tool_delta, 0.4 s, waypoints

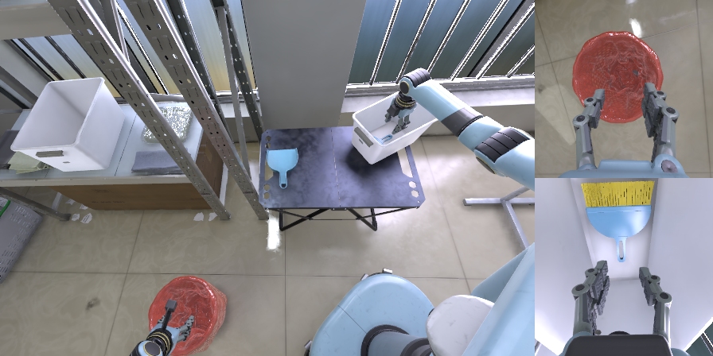R 417 816 650, 7 99 10, -46 -6 89, 46. L -361 878 -22, -8 94 34, 95 17 -26, 55. Camera 1287, -8 88 47, 100 9 0

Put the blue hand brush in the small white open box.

R489504392501501500500 L500500500
